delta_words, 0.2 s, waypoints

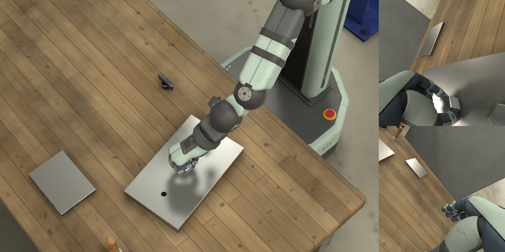R -136 1050 1079, 0 100 0, -76 0 -65, 81, tips 13 -10 103, 18 89 104, 3 90 105, -11 90 102. L -52 1314 674, 1 100 -9, 97 1 25, 12, tips 13 -22 104, 14 -56 105, 5 -37 54, -9 -35 48. Camera 1353, -3 86 51, 100 3 0

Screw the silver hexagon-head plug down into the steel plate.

R right 0 tipaway 0 L right 2 down 1 tipnear 2 cw 17 tipright 1 close 12t503473490i503526489m500500499r500500499
